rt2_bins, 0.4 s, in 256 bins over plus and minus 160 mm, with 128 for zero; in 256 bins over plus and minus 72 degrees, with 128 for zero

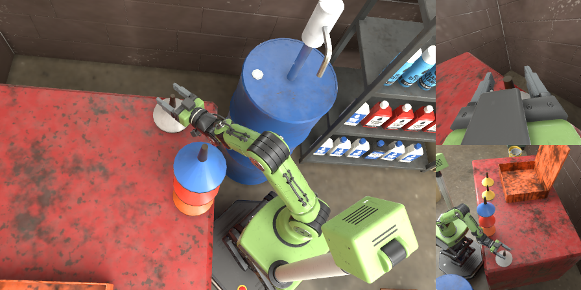R 622 61 133, 98 9 -16, 9 -100 1, 68. Camera 144 463 1227, 20 -34 -92, -68 -72 12

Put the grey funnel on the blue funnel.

0 128 128 128 128 128 128 179
